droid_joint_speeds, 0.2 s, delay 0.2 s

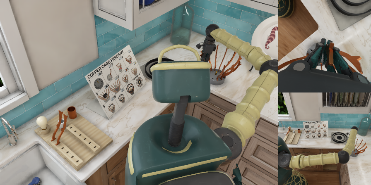R joints 108 57 69 73 -77 -86 -58, 850 -541 148, 1 5 -100, 95 -31 0, 5. Torso joints 673. Base. Camera -445 258 1143, 72 -19 -66, -24 -97 1

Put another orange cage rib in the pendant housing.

[-0.01, 0.00, -0.01, 0.01, 0.00, 0.03, 0.00, 1.00, 0.000, 0.000, 0.000, 0.00]
